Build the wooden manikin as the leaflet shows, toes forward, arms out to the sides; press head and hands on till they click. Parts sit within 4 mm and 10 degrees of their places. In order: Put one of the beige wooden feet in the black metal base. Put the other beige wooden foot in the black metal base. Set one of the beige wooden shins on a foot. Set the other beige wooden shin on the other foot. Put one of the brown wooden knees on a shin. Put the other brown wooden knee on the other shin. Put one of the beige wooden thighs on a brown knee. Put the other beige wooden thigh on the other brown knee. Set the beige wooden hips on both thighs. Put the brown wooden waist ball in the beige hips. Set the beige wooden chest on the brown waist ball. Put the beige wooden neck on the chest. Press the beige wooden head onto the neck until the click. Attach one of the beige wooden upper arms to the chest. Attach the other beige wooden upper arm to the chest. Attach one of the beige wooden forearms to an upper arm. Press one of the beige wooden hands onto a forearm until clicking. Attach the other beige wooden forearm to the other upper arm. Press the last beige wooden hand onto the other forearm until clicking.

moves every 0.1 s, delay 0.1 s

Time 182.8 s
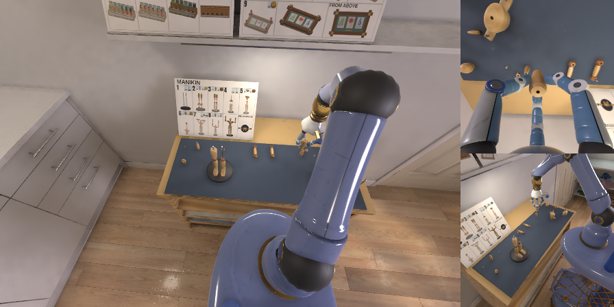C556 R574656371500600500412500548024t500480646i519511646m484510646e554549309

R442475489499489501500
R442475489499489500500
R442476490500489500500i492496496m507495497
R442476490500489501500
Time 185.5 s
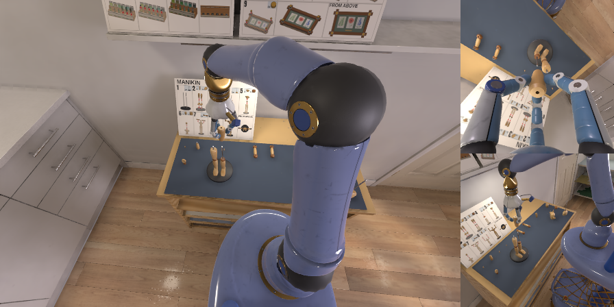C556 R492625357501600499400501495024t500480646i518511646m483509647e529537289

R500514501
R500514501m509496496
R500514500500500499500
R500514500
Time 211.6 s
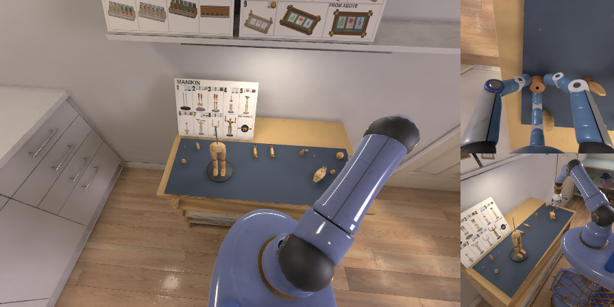C556 R645691353501600499411501546025t500479646i518510646m482510646e591580315

R497486500
R491480500
R484476500
R474473501
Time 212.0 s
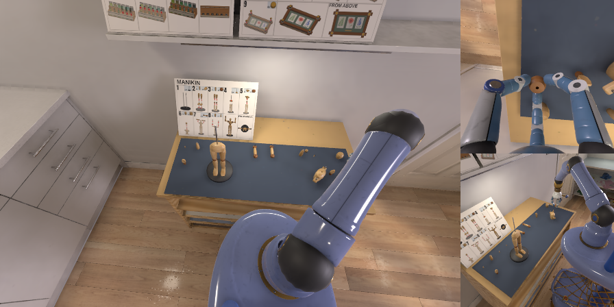C556 R641683353501600499411501546025t500479646i518510646m482510646e587573313

R465471501
R454470501
R447470501
R442470501
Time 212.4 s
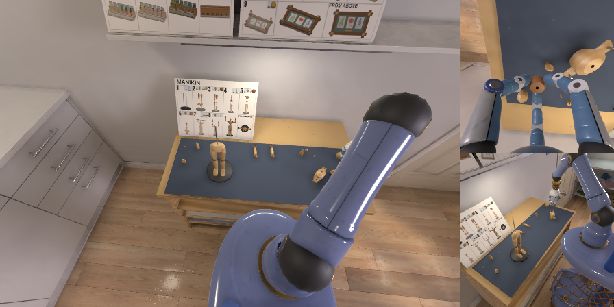C556 R622671353501600500412501547025t500479646i518510646m482510646e574558310

R441470501
R441470501e461472485
R441470501e462475483
R440470502
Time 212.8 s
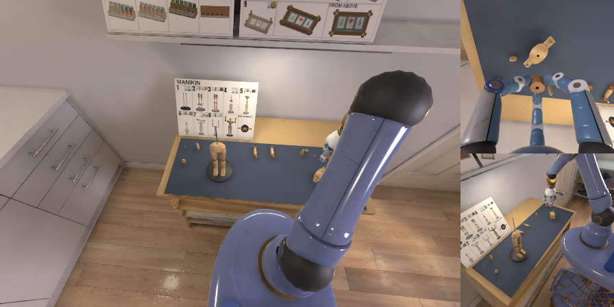C556 R594656354502600500412501547025t500479646i518510646m482510646e557545303

R441469501
R441469501
R440470501
R440470501
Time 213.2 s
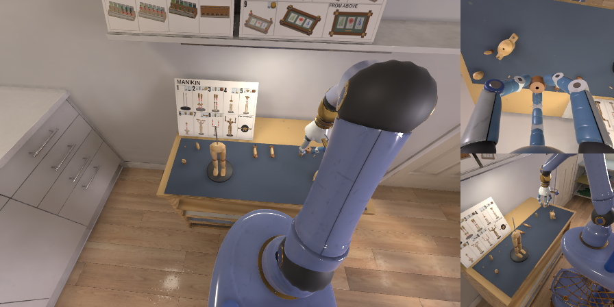C556 R572645355501600500412501547025t500479646i518510646m482511646e545537292

R441470502
R441470502
R440470502
R440469502
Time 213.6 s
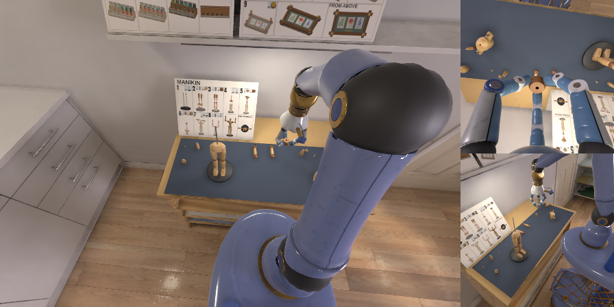C556 R544631355502600500412501547025t500479646i518510646m482511646e539533283

R440469502
R440470502
R440470502
R440470502
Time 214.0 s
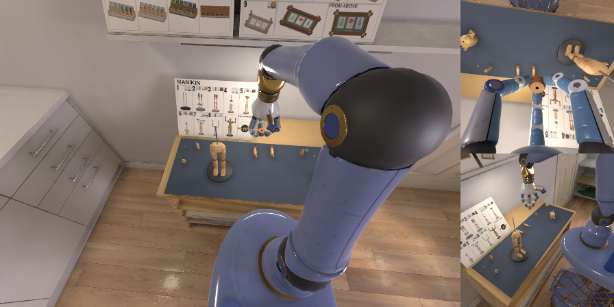C556 R522619356502600500412502547025t500479646i518510646m482511646e534533280

R441471502
R445472502
R450475501
R459480501
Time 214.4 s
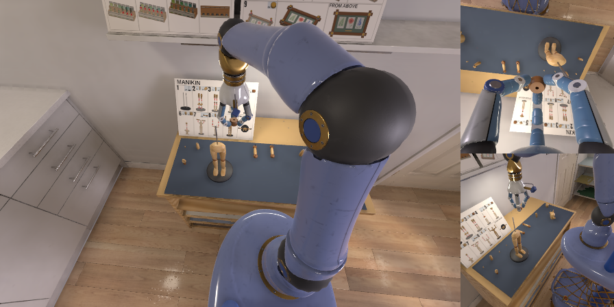C556 R498607357502600500412502547025t500479646i518510646m482511646e529534283

R468485501i491495496m510493495
R479489501
R488494500
R494497500
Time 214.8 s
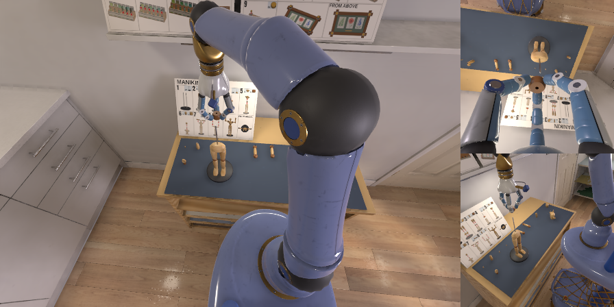C556 R488603357501600499412502547025t500479646i518510646m482510646e525536285

hold
R500500500500500501500
R501500500
hold
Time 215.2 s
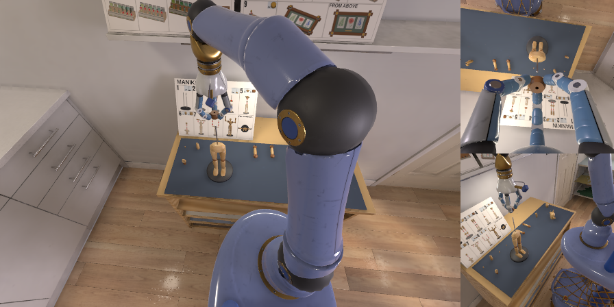C556 R487602357500600499412501547025t500479646i518510646m482510646e525536286

hold
hold
R500502500
R500505500501500499500
R500509500
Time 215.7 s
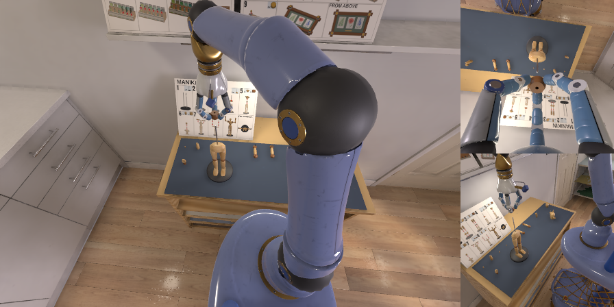C556 R487604357501600500412501547025t500479646i518510646m482510646e525536285

R500512499501500499500
R500514500502500499500
R500513500
R500511499
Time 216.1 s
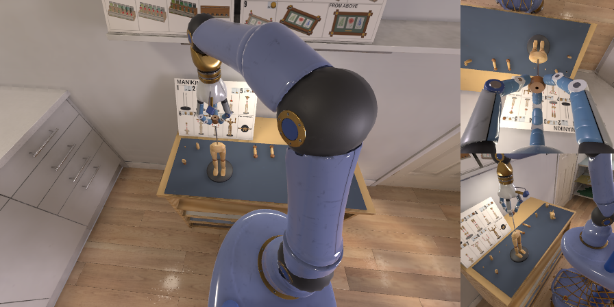C556 R488609357502600502412501547025t500479646i518510646m482510646e525536285

R501510500
R501508500
R500506500
R500504500
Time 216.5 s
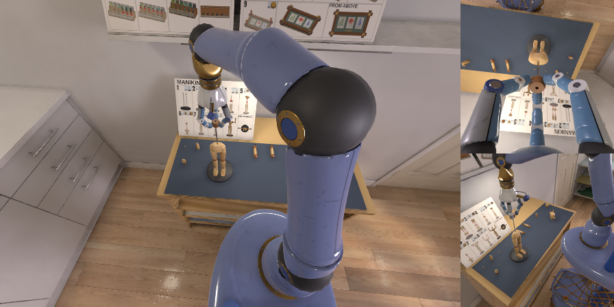C556 R488613357502600502412501547025t500479646i518510646m482510646e525536285

R500502500
R500501500
hold
hold
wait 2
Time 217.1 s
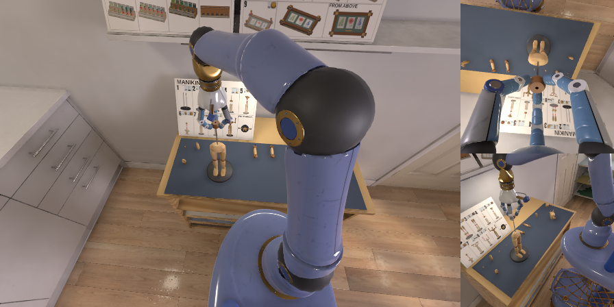C556 R488613357502600502412501547025t500479646i518510646m482510646e525536286

R500502500
R500506500i491496497m509492495
R500512500
R500518500
R500523499
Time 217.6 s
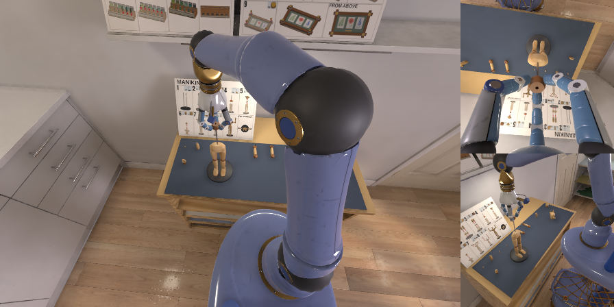C556 R488617357502600502412501547025t500479646i518510646m482510646e524536287

R500525499e494503502
R500526500
R500526500
R501525500
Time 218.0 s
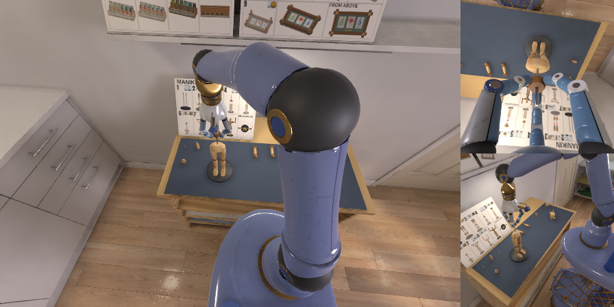C556 R488628357502600502412501547025t500479646i517510646m481510646e522538289

R500521500m510494495
R500516499
R500511499
R500506500
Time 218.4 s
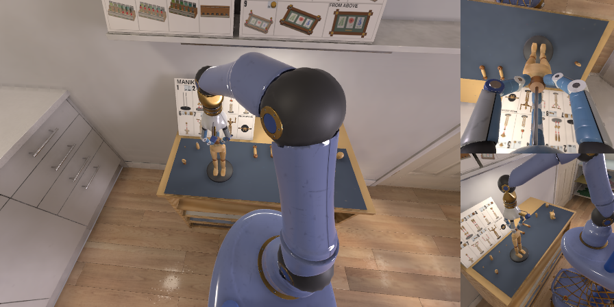C556 R488637357502600502412501547025t500479646i517510646m482510646e521539291

R500502500
hold
R500500500
hold
hold
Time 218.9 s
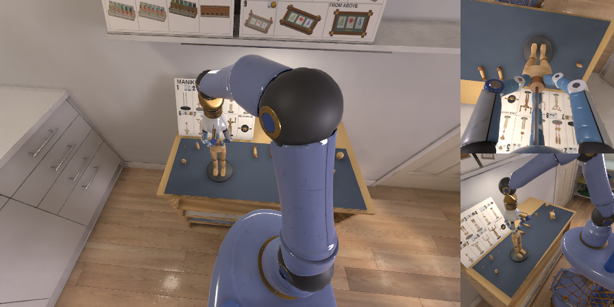C556 R488638357502600502412501547025t500479646i518510646m482510646e521539291

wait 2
Rt500506498i494496497m508496497
Rt500502499i498499499m503498499
Rt500499500i501500500m499500500
Rt500499500i501501500m499500500
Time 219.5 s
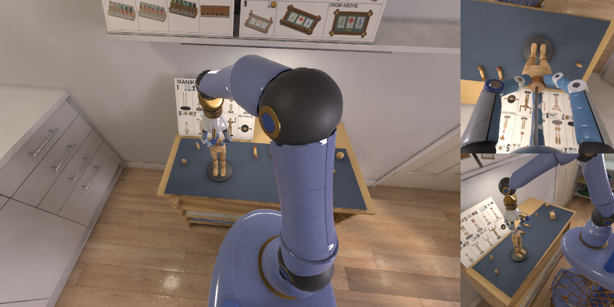C556 R488638357502600502412501547026t500479646i518510647m481510647e521539291

Rt500498500i501501500m498501500
Rt500498500i502501500m498501500
Rt500494500i505503500m495503500
Rt500494500i506504500m495503500
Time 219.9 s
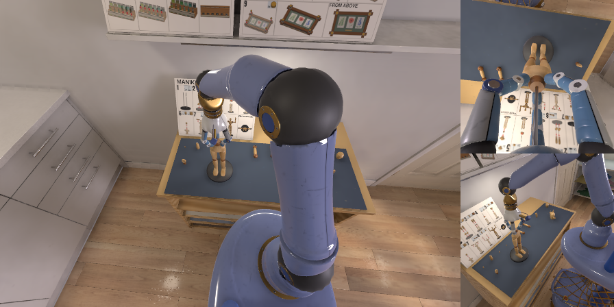C556 R488638357502600502412501547033t500475646i521512647m479512647e521539291

hold
Ri503502500
R500499500t500499500m499501500
R500496500
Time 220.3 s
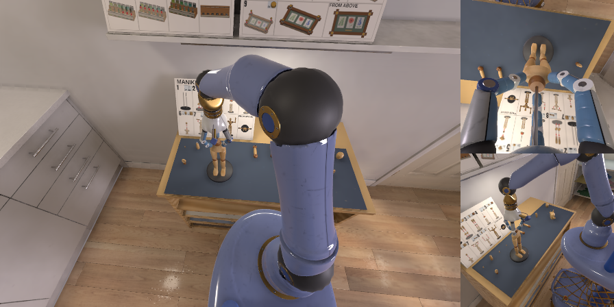C556 R488638357502600502412501547042t500471646i525515647m475514647e521539291

R500492500
R501484500
R501474500
R500463499
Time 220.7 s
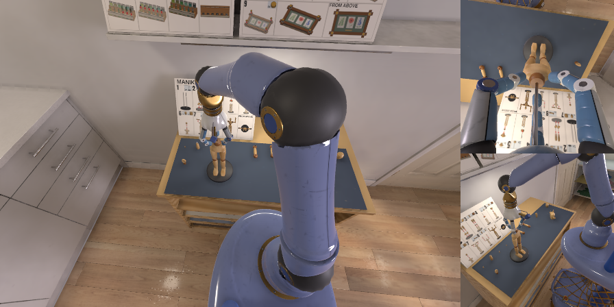C556 R488631357502600502412501547043t500470646i526515647m474515647e522538289

R500455500500499500500
R504453500
R509456499500498500500
R517467498499497499500
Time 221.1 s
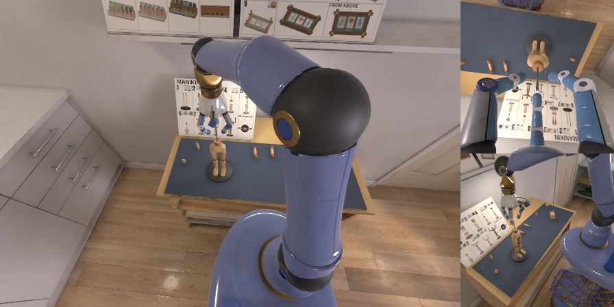C556 R489614357502600503411500546043t500470646i526515647m474515647e525535284

R526481498499495499500
R535499498499493500500
R543513497499492500500
R550524496500491500500
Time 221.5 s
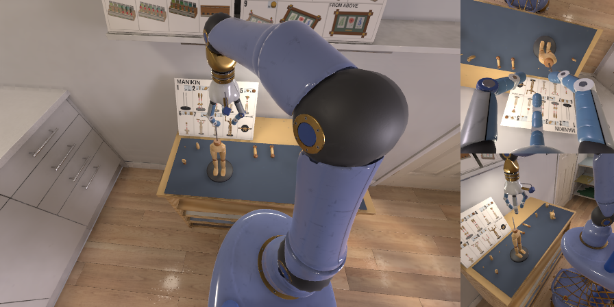C556 R503610356501600502407501536043t500470646i526515647m474515647e531533279

R553531495500490499500
R555534494499490499500
R555534495499490499500
R554534495500490500500
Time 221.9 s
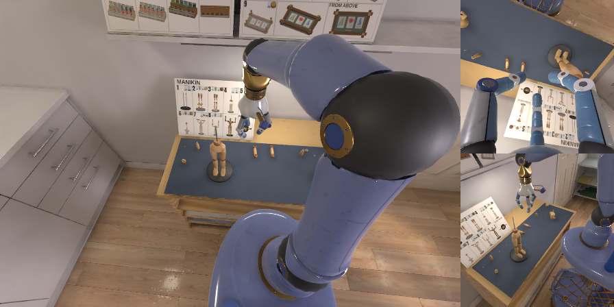C556 R524622354501600501403501524043t500470646i526515647m474515647e536532277

R554533495500490500500
R554533495499490499500
R554534495499490499500
R554534495500490499500
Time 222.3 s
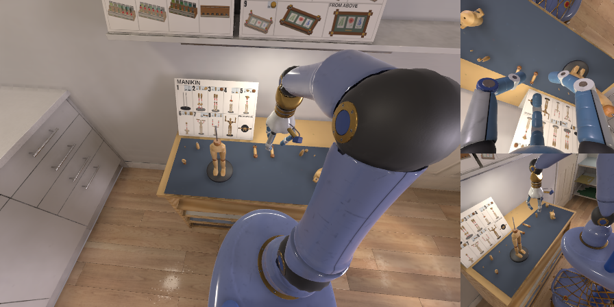C556 R547637351501600500400501509043t500470646i526515647m474515647e540533282

R554533495500490500500
R554533495500489500500
R554534495500489499500
R555534495500490499500
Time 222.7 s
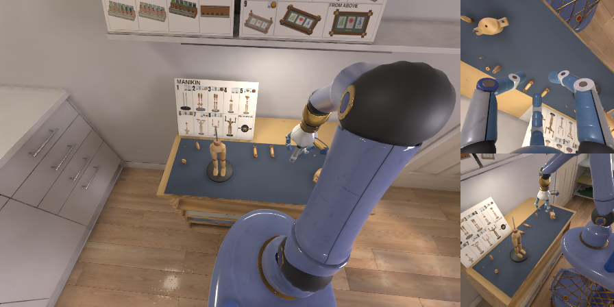C556 R570651349500600499400500493043t500470646i526515647m474515647e548538292

R554534496500490499500e526517526
R550532497501490499500e527518523
R545528497501491499500
R538523497500493500500
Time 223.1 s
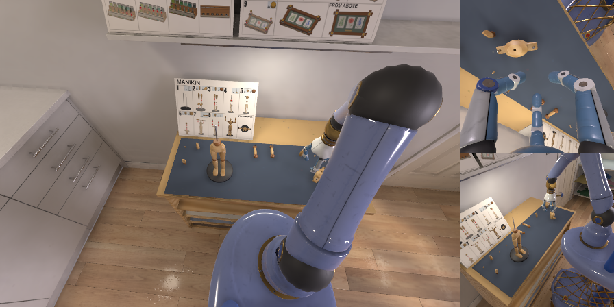C556 R594667346500600499403500477043t500470646i526515647m474515647e560545301

R530518498500495500500
R520512499500496499500
R511507499
R505503500
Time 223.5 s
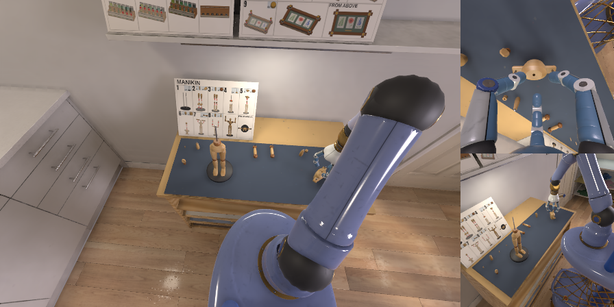C556 R603673345500600498404499471043t500470646i526515647m474515647e567550305

hold
hold
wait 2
R500501500t500494500i505503500m495503500
R500503500t500491500i508504500m492505500
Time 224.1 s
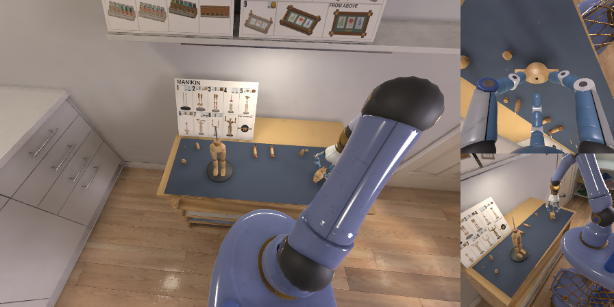C556 R604673345500600499404500471043t500470646i526515647m474515647e568550305

R500508500501500500500
R501513501
R501517500i502501500
R501519500
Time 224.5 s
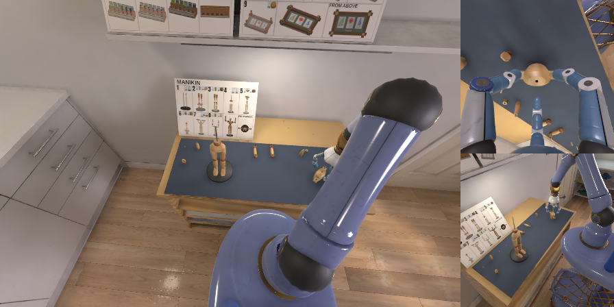C556 R604677346500600499404500471061t500462646i533519647m467519647e570553307

R500518499
R500514500
R500509500
R500504500
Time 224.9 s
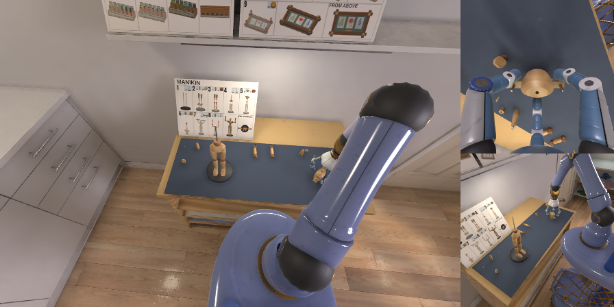C556 R604684345500600499404500471061t500461646i533519647m466519647e572557309

hold
hold
Rt500505500i495497500m505497500
R500500500
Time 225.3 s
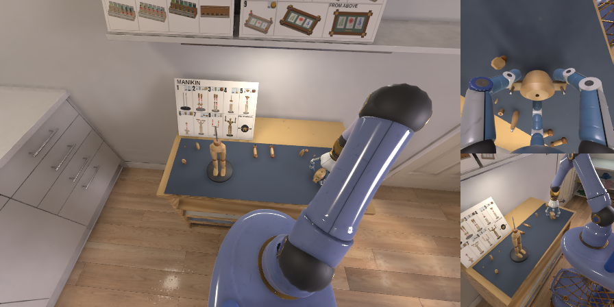C556 R604685345500600500404500471057t500464646i532518647m468518647e572557309

hold
Rt500505500i495497500m505497500
Rt500505500i495497500m505497500
Rm505497500
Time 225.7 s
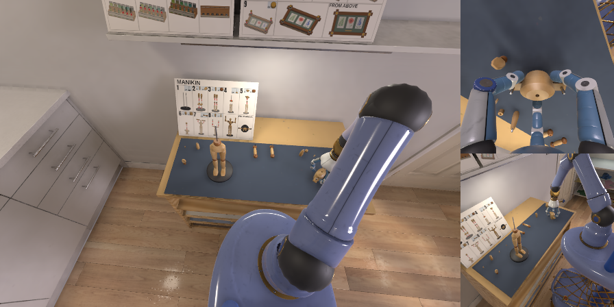C556 R604685345500600500404500471046t500469646i527515647m473515647e572557310

Rt500504500i495497500m505497500
Rt500504500i499500499m501500499
R500499500t500501500i497499499m503498499
R500497500t500505498i492495496m509495496
R500493500t500509496i486492494m515491494
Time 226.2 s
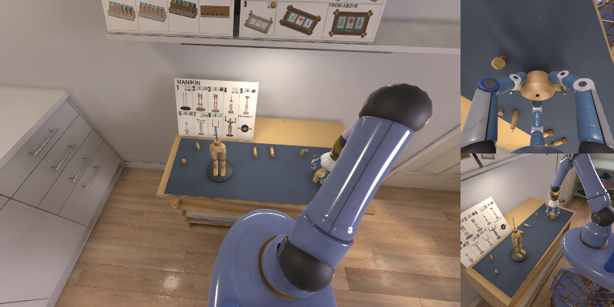C556 R604684345500600500404500471041t500472646i525513646m475514647e572556309

R499489500t500511496i485492494m516491493
R496484500500501500500i486494495
R491478501500502500500t500509497i487496496
R483473501500504500500m515491494
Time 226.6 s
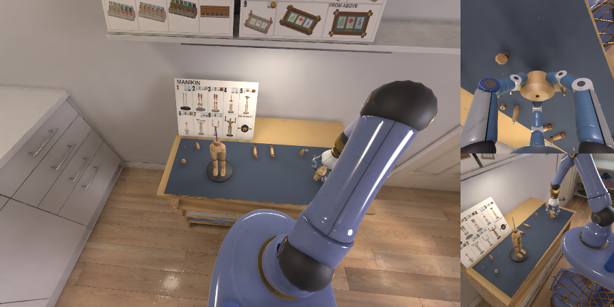C556 R602676346500600500404500473038t500473646i523512646m475514647e569552306

R474470502500505500500e473481489
R465467503499507500500
R457464504499509500500
R452463504500510501500
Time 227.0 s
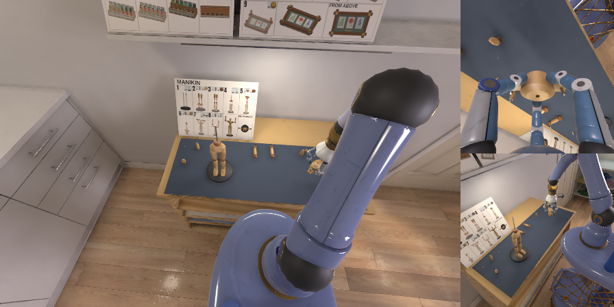C556 R588664347501600500402501483038t500473646i523512646m475514647e556543300

R449463503500511501500i487497496
R447463504499512501500
R446462504499511501500
R447462505499511501500
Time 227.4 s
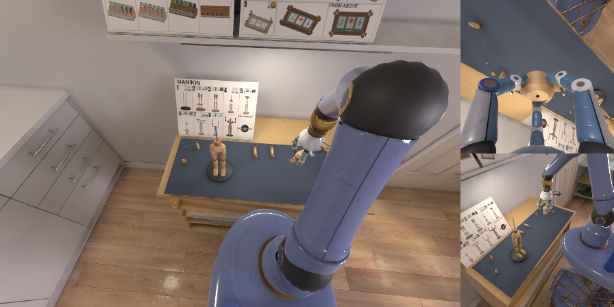C556 R566648349501600500400501499038t500473646i522512646m475514647e544535288

R448463505500511501500
R447463505500512501500
R446462504499512501500
R446462505499511501500i487498495
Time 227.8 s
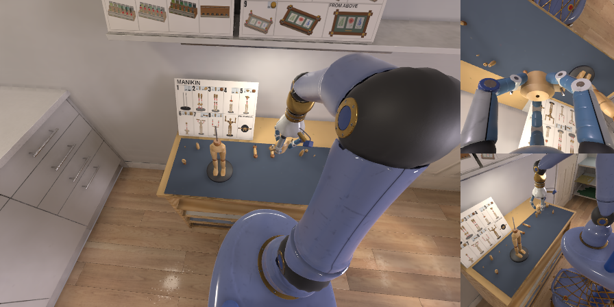C556 R541630351501600500402501518038t500473646i522512646m475514647e539532278

R447462505500511501500
R447462505500511501500
R446462504500511501500
R446463505499511501500
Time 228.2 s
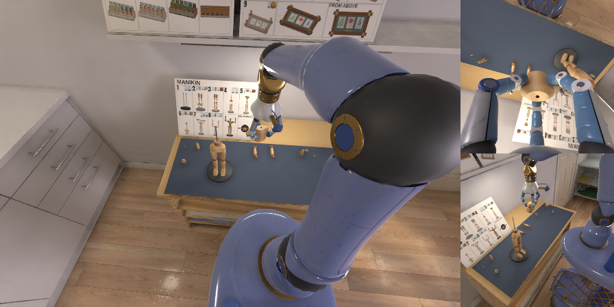C556 R521616353501600501405500532038t500473646i522513646m474514647e535532275

R446463505499512501500
R449464505500511501500
R452467504500510501500
R458472503500509501500
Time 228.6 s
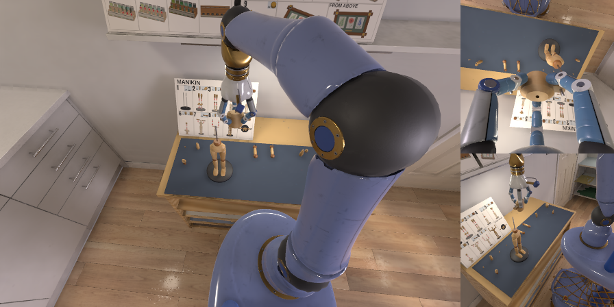C556 R497599355501600500413500549038t500473646i521513646m474514647e530533279

R466477504500507501500i489498496m517492493
R476483503500505501500
R485490501500503501500
R492495500500502500500
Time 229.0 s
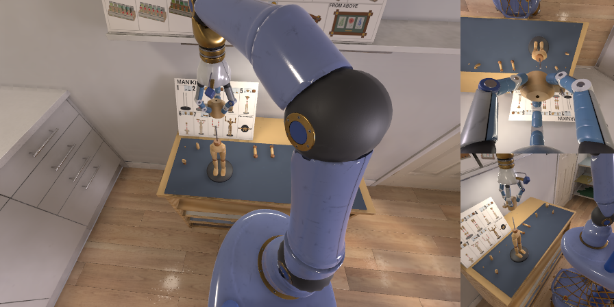C556 R488593356500600500416500554038t500474646i522513646m474514647e526535283

hold
R499499501
hold
hold
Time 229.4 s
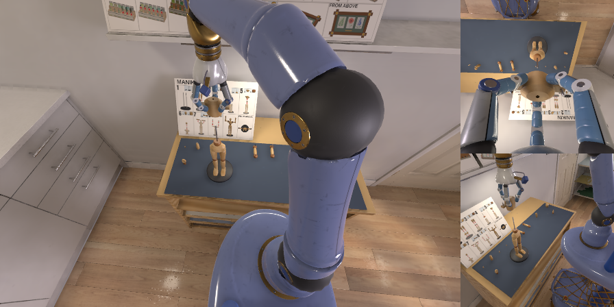C556 R487593356500600500416500555038t500474646i522513646m474514647e525535284

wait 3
R500502500500499500500
R500504500
R500508500500498500500t499507498i490498497m518491493
R501512500500497500500
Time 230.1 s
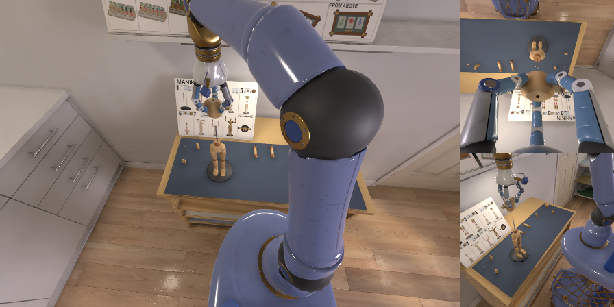C556 R487595356500600500415500553038t500474646i522513646m474514647e525535284

R501514500501497500500
R500514500501497500500
R500514500500497500500
R500513500500497500500
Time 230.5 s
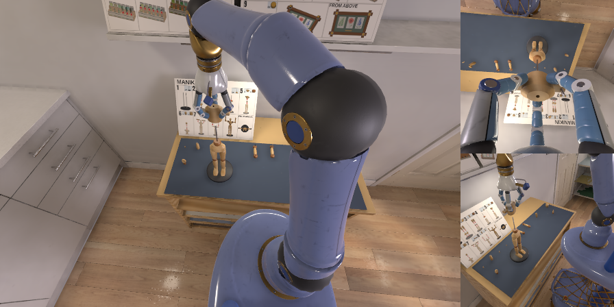C556 R488602356500600501413500549038t500474646i522513646m474515647e526535284

R500511500
R501509500
R501507500t499507497i489499496m517491492
R500505500
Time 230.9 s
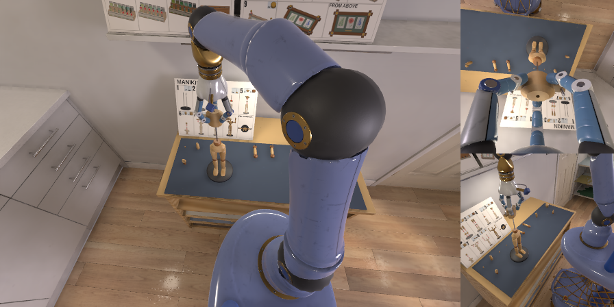C556 R488605356500600501412500548038t500474646i522513646m474515647e526535284

R500503500
R500502500
hold
hold
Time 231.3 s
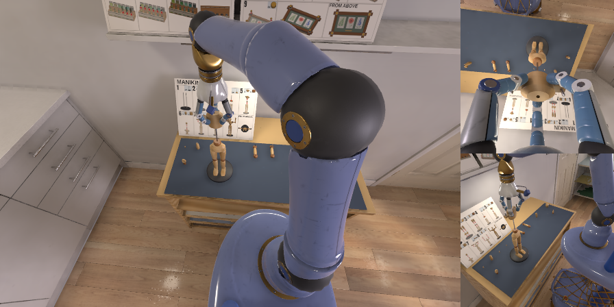C556 R488606356500600501412500548038t500474646i522513646m474515647e526535284

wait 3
R500503500
R500507500
R500513500
R500518500
R500523499
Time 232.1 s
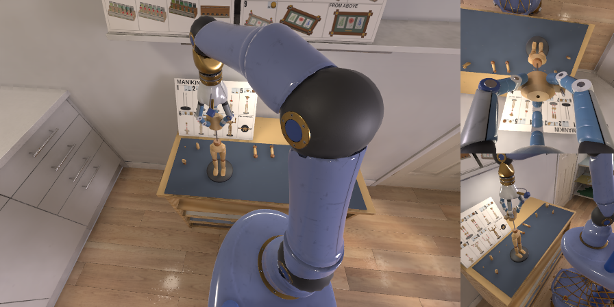C556 R488611356500600501412500548038t500474646i522513646m474515647e525536285

R500526499e495502501
R501526500
R500523500
R500517500
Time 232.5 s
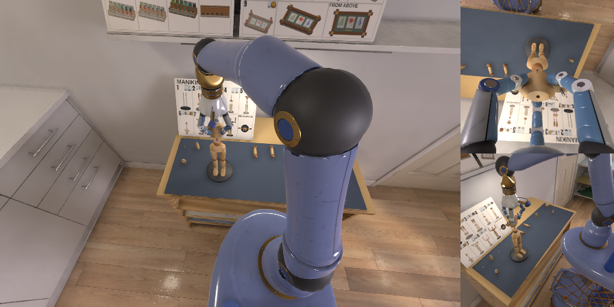C556 R488623356500600501412500548038t500474646i522513646m474515647e524536286

R500512500
R500507499
hold
R500500500
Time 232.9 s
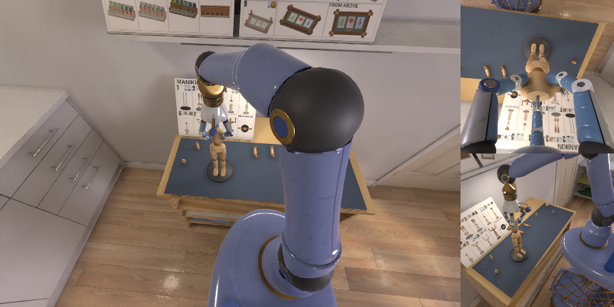C556 R488626356500600501412500548038t500474646i522513646m474515647e523537287

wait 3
Rt500503499i494499499m509495497
Rt500499500i499500500m501500500
Ri501501500m499500500
Rt500498500i501501500m499501500
Rt500498500i502501500m499501500
